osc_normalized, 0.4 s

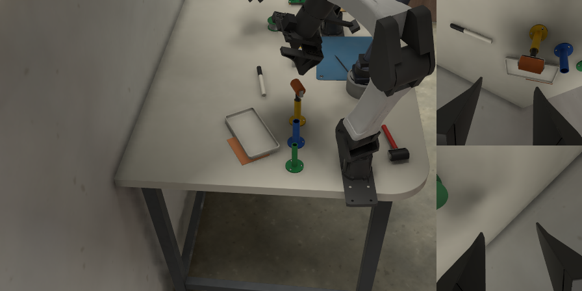R 295 -303 126, 74 7 -67, 36 79 49, 75. L 184 101 181, 46 -11 -88, -17 96 -21, 75. Camera 241 1081 884, 12 -70 -71, -99 -7 -10

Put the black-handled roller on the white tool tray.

[0.000, -0.001, 0.000, 0.000, 0.000, 0.000, -1.00, -0.148, 0.032, -0.186, 0.269, 0.004, 0.280, -1.00]
